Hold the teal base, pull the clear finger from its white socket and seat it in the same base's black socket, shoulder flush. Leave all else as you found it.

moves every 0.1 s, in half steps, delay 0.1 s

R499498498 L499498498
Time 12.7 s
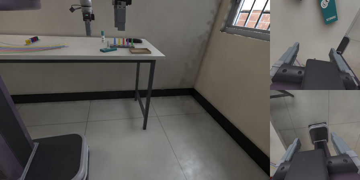C531 R485519404500600500525500403094e448412371 L424541500500600500525500403094e409419475

R499500498 L499496498
R497506497e500508500 Le499500496
R497516497e500518500 Le495504493
R499522498e500526500 Le494506490
R499528498e500532500 Le493506488
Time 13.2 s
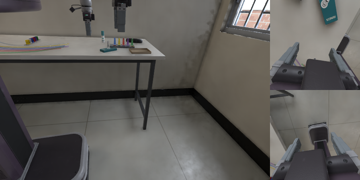C531 R485521404500600500525500403094e448414371 L424541500500600500525500403094e409420474

R499532496e500536500 Le492508484
R499536496e500538500 Le490510485
R499538496e501538502 Le490510485
R497536499e501536502 Le492510484
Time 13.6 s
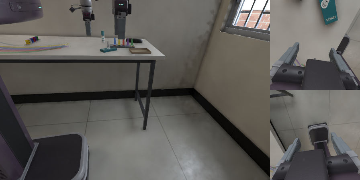C531 R485528404500600500525500403094e448421371 L424541500500600500525500403094e407421471

R497534499e501534502 Le492512486
R499530498e500532500 L497500497e493512488
R499526498e500530500 Le491514487
R499518498e497524499 Le494512490
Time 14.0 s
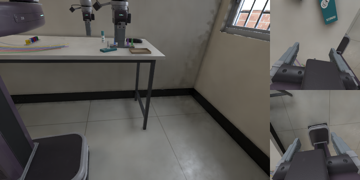C531 R485536404500600500525500403094e448429371 L424541500500600500525500403094e405424468

R499510496e499514498 L499498498e495508493
Le499504498
hold
R497500499
